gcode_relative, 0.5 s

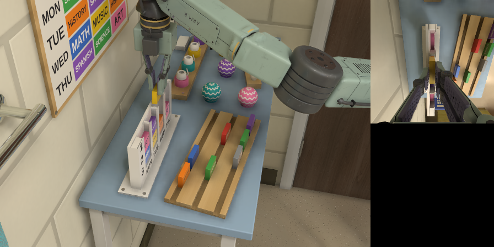R 786 182 178, 0 0 -100, -99 -17 0, 11. Base. Camera 393 966 757, 30 -72 -62, -92 -39 1

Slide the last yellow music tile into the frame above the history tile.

G91 G1 X-0.1 Y0.5 Z-26.0 A0.0 B0.0 C-0.5 S29.2
